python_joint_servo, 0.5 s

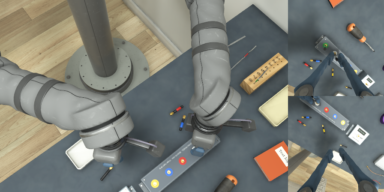R joints 73 19 -57 65 113 -134 34, 660 -164 156, 0 0 -100, 80 -60 0, 22. L joints 77 -5 -68 26 89 -93 102, 740 33 70, 17 -5 -99, 70 -70 15, 14. Camera 801 -167 821, -33 18 -93, 48 88 0
right.servo_j([1.273, 0.335, -1.002, 1.130, 1.968, -2.344, 0.590])
right.gripper.move(0.022)
left.servo_j([1.335, -0.087, -1.187, 0.453, 1.554, -1.628, 1.786])
left.gripper.move(0.014)

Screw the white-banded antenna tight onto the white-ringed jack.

left.servo_j([1.326, -0.092, -1.139, 0.454, 1.513, -1.642, 2.852])
left.gripper.move(0.000)
